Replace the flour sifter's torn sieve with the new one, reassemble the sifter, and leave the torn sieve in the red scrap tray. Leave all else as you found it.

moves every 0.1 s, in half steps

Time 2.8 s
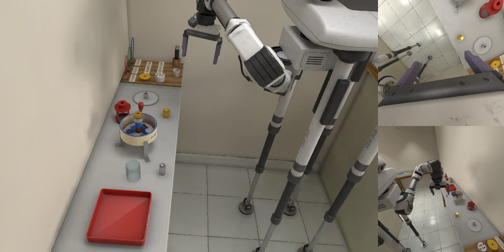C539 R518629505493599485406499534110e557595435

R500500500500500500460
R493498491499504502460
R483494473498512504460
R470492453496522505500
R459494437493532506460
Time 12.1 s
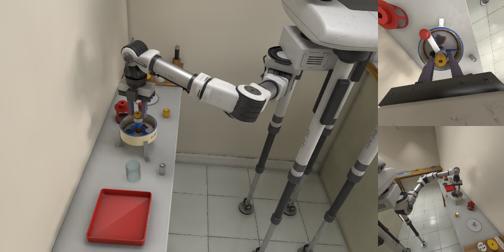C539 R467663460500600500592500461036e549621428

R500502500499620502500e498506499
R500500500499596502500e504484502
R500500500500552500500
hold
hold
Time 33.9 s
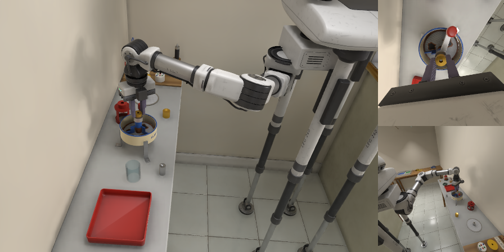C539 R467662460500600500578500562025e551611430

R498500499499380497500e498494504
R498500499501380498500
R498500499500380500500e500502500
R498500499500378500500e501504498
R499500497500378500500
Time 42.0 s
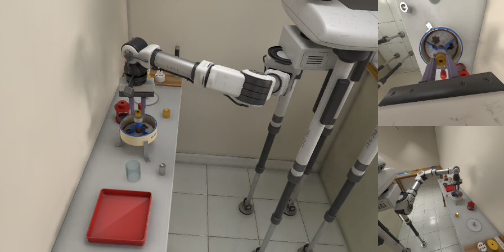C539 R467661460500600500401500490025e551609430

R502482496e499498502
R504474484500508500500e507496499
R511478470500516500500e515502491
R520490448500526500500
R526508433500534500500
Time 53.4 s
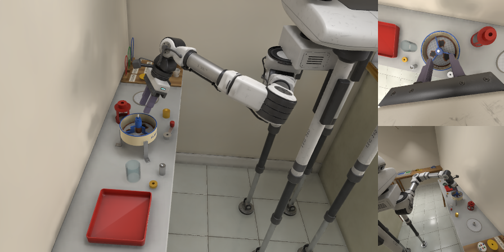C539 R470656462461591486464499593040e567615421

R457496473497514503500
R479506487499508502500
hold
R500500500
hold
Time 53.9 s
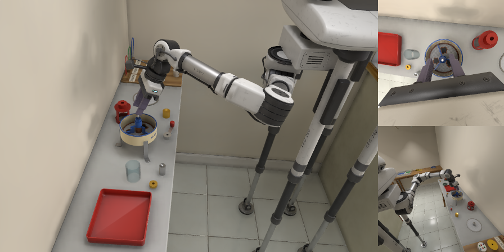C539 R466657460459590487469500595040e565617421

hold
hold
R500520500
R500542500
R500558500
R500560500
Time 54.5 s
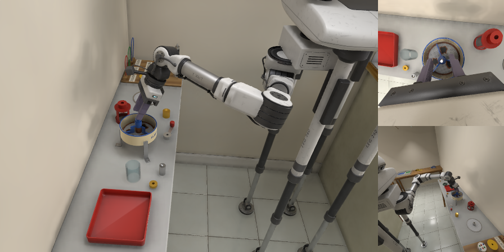C539 R466664460459590487469500595040e565620420

R502550501
R500534500
R500518500
hold
hold
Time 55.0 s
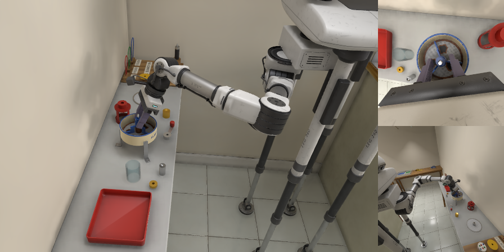C539 R466671460459590487469500595040e565624419

R500498500500500500474
hold
hold
hold
hold
hold
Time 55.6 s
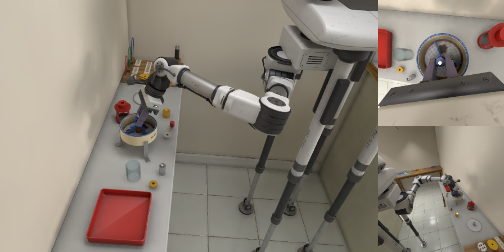C539 R466671460459590487469500595021e565624419

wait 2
R500478500500500500490
R500454500
R500434500
R501428498
R500424500
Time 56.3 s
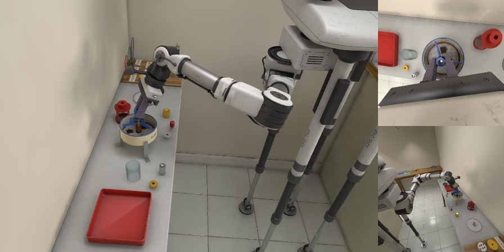C539 R466660460459590487469500595021e565618420

R501426503
R501434518500502500500
R503446538500506500500
R508458573500510500500
R510472600500512500500e464478524
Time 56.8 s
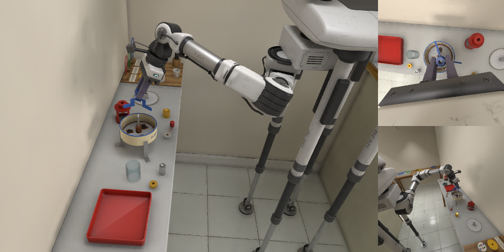C539 R467644467459590488472500596021e563610424

R512504609500512500500e458490523
R512536605500514500500e455504520
R509570586500514500500
R507592570500516500500
R505608550500514500500
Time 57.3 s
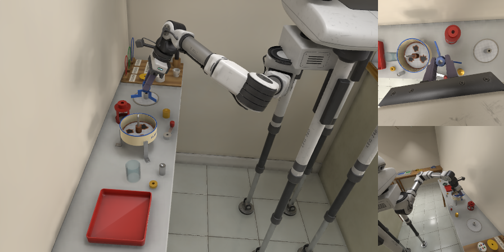C539 R469655491458590493484500599021e553612428

R504612536500514500500
R501610522502514501500
R503604514502512501500
R502582505500508500500
R501556503500506500500
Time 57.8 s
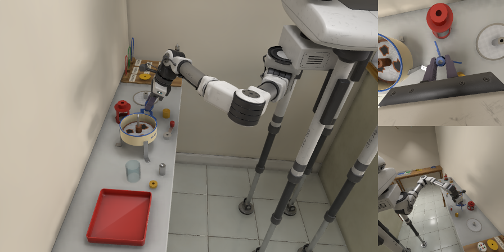C539 R470681497457590498494500600021e549624427

R500528500
hold
hold
hold
hold
R500516500
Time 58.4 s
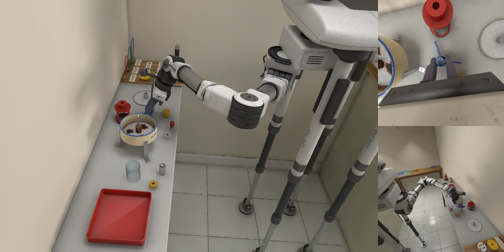C539 R470685497457590498496500600021e549626426

R500530500
R500534500
R500524500500500500519
R500514500
hold
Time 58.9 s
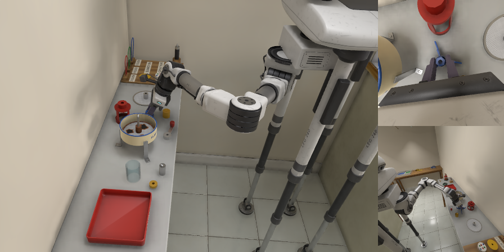C539 R470691497457590498496500600031e548629426

hold
hold
hold
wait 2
R500476500
R501452498500498500500
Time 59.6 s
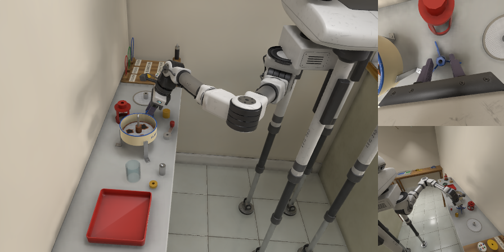C539 R470688497457590498496500600040e548629426

R498424484500494500500
R495412465499488502500
R493408440499484502500
R492416423498482504500
R490426407500480504500
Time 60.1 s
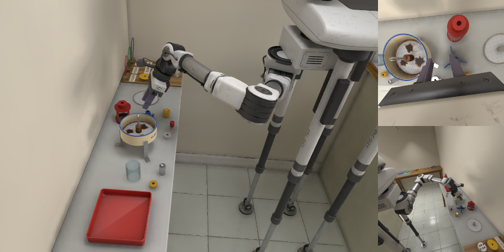C539 R468667484456589492484500599040e556619425

R488434399500478504500
R488444399499480502500
R488456406499484502500
R491476424499488502500
R494494447499492502500
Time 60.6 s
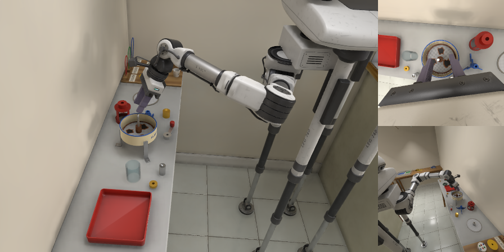C539 R466656462455588486470500595040e566615421

R498502475
hold
hold
hold
R500522500500498500500
R500544500
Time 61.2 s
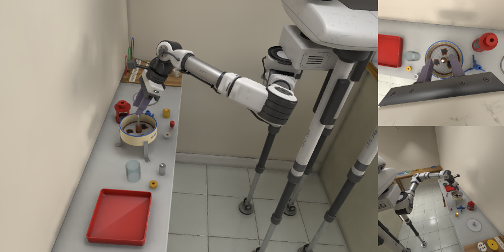C539 R466658460455588485469500595040e567616420

R500562500
R500566500
R500568500
R500564500
R501552503
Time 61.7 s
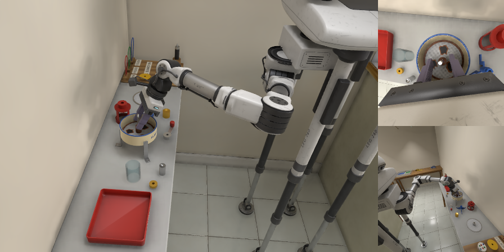C539 R466674460456588485468500595040e567623419

R502536501
R500518500
hold
hold
R500500500500500500472
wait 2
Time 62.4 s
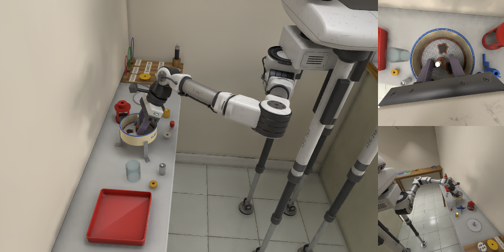C539 R466679460455588485468500595040e566626418

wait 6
R500500500500500500490
hold
hold
hold
hold
R501478498
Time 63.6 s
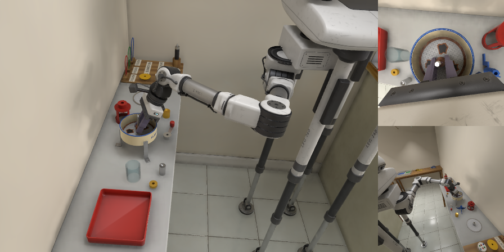C539 R466679460455588485468500595019e566626418

R501452498
R501430498
R501422498
R501420498
R500422496
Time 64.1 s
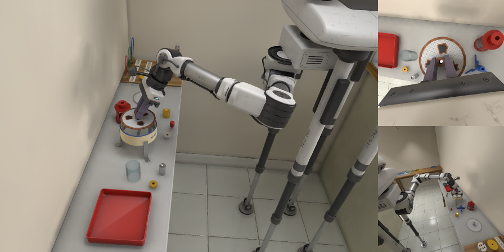C539 R466661460455588485468500595019e567618420

R498438484500498500500
R498458464497494501500
R499482436500490500500
R498502412500488500500
R496520396500486500500
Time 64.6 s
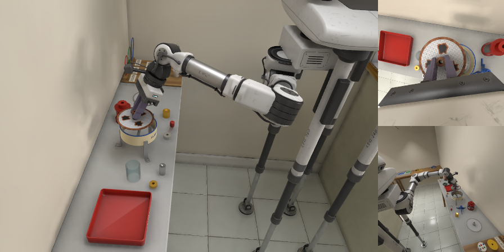C539 R465655445457588482462500592019e571615419

R497530390499484502500
R497536390499482502500
R497538390500482500500
R496542392500482500500
R498544393500482500500
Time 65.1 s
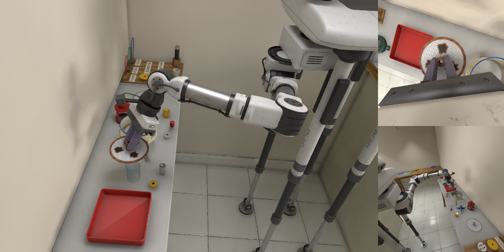C539 R465665418460588476448499586019e576622417

R497546394499482502500
R499548395498482499500
R496550396498484499500
R497552399500484500500
R497552405499484502500
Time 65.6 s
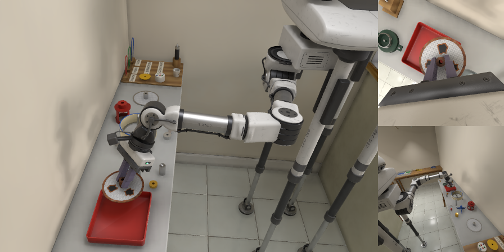C539 R464677392464588470436500577019e575629415

R497550414499486502500
R498542438
R499532461498494499500
R499516482
hold
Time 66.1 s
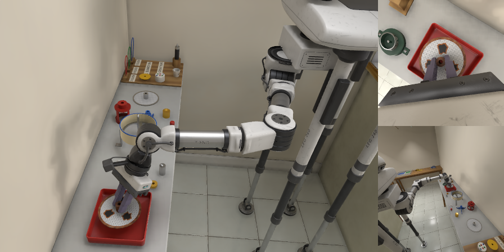C539 R464685380466588467432500573019e572635415

hold
hold
R500520500
R500540500
R500550500
R500542500
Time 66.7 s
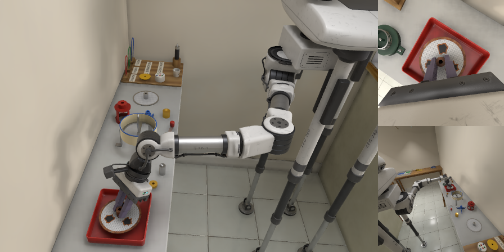C539 R464693380466588467432501573019e572638415

R500532500
R500524500502500501521
R500512500
hold
hold
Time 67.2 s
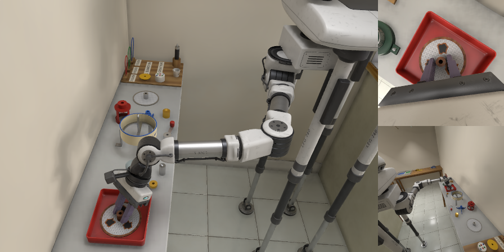C539 R464697380466588468432500573036e572640415

hold
hold
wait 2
R500478500
R499452502500502500500
R500420511500506500500
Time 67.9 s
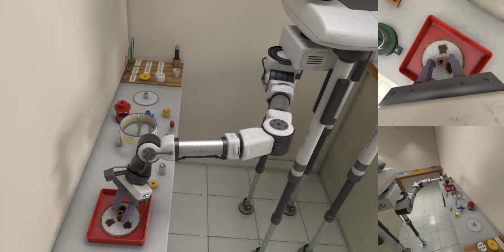C539 R463692380465588468432500573040e572638415

R501406522500512500500e511462500
R499398543500516500500
R498404562500518500500
R497416584501518498500
R499432595501518498500
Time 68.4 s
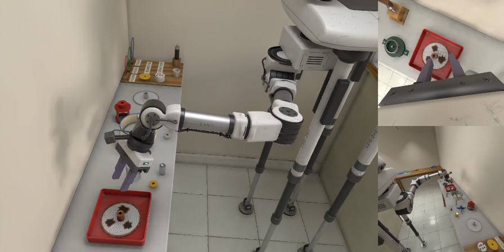C539 R463669392462588473442500581040e575628416

R498446606501518498500
R498456612500518500500
R498466617500520500500
R497474618501522498500
R497482618501522498500
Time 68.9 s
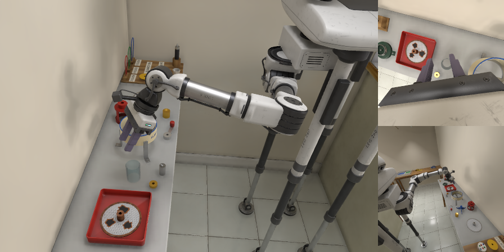C539 R463658420458588479456501590040e575620417

R497488620501520498500
R498492621501520498500
R498496621501522498500
R498500621500522500500
R498504621502522501500
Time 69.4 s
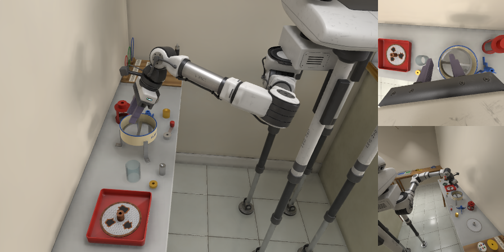C539 R463656451456589487473501596040e568617420

R498508621503522499500
R499510619501522498500e451500518
R499514619501522498500e445502522
R499516619500522500500e443502526
R499520619500522500500
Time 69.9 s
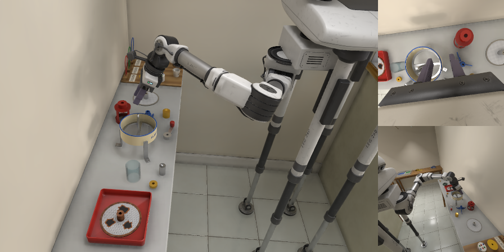C539 R462659481455589496492501600040e556616425

R499520619500520500500
R499524619501520498500
R500528617501520498500
R501532616501520498500
R499534615502520501500
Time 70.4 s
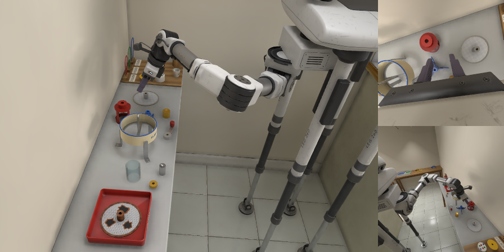C539 R462666511456590504510501600040e540617436

R500540613502518501500
R499546608500518500500
R501554600501516498500
R500558587501514498500
R500554556500510500500
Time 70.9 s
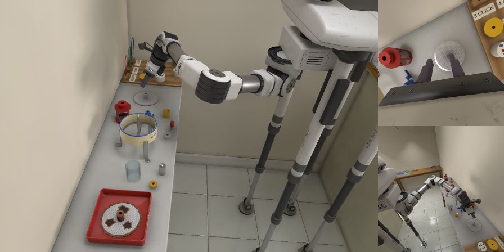C539 R462678537458590510524500597040e525621450

R500542530502508501500
R502524512502504501500
R501508503
hold
hold
R500500500
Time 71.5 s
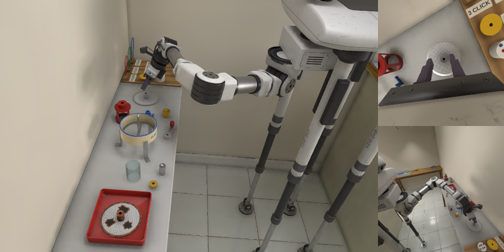C539 R462684541458590512528500596040e522625452

R500504500
R498520504
R498538506
R498554506
R499556502
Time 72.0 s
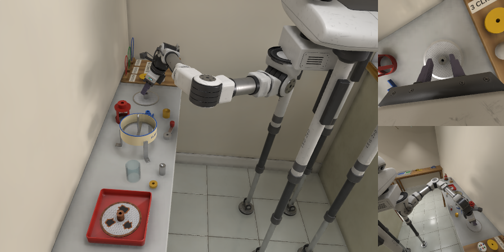C539 R462692542458590512528500596040e521628452

R502548501
R502534501
R500516500
R500506500
hold
R500500500500500500472
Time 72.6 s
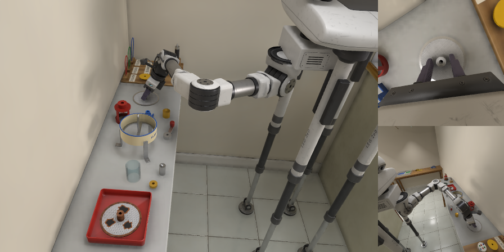C539 R462698542458590512528500596040e520632453

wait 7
R500500500500500500490
hold
hold
hold
hold
hold
hold
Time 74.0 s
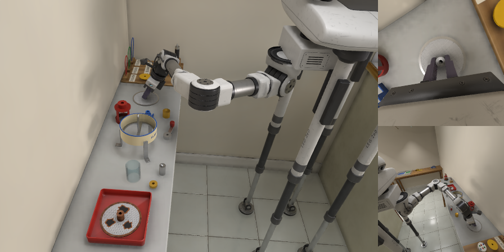C539 R462698542457590512528500596020e520632453

R500478496500498500500
R499456487500496500500
R501434461500490500500
R502426438500486500500
R505424417500482500500
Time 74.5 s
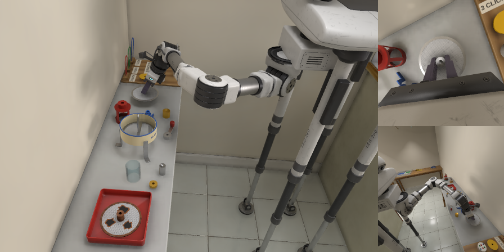C539 R462684533457590509520500598020e525626448

R504428408500480500500
R505434402498478499500
R504438399498476499500
R505442396500476500500
R503446395500476500500
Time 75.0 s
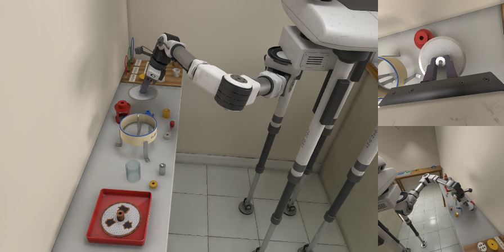C539 R463668508456590501501500600020e540617436

R504448393500476500500
R504450393500476500500
R506454389500478500500
R506456389498478499500
R506462389498478499500
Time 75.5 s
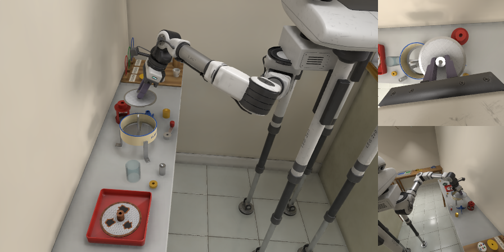C539 R465656481457590492481500598020e556613427

R506470389500480500500
R504486399500482500500
R503502416500486500500
R502518449
R502526475500496500500
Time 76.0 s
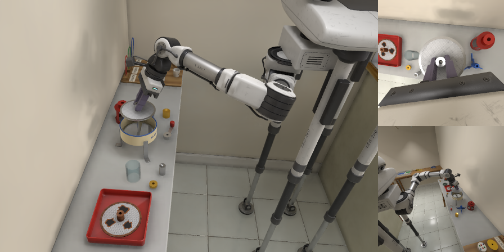C539 R466656460458590487470500595020e566614422

R501520494
R500508500500498500500
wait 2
R500500500
R500502500
R500506500
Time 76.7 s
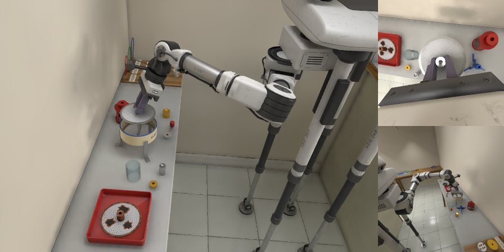C539 R466658460458590486469500595020e566615421

R499512502
R499518502
R500522500
R500524500e498516495
R500518500e497514497
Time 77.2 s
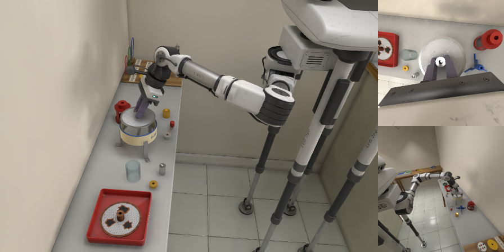C539 R466663460458590486469500595020e566617421

hold
R502502501
hold
R500500500
R498502499
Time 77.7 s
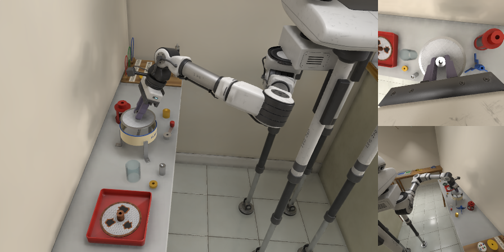C539 R466663460458590486469500595020e566618420

R500516500
R500534500
R500548500
R500552500
R502548501
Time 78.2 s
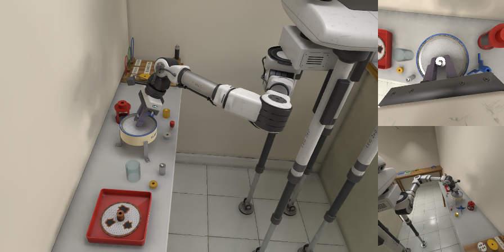C539 R466673460458590486469500595020e566622419

R500544500
R500532500
R500522500500500500520
hold
hold
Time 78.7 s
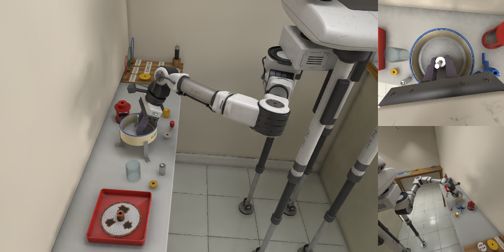C539 R466679460458590486469500595020e565625419

hold
hold
hold
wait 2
R500480500
R500458500
